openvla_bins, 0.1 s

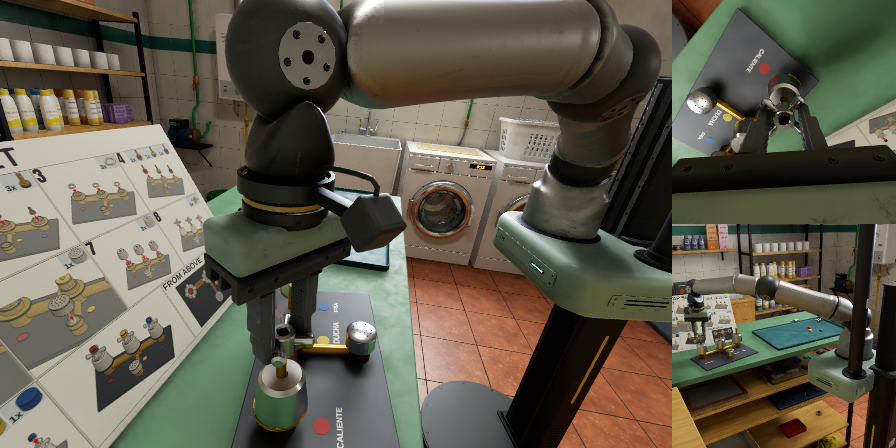R -48 101 287, -8 92 39, -69 23 -69, 31. Base. Camera 1210, 8 -92 -39

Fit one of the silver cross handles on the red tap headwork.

127 133 130 128 128 128 0 128 128 128
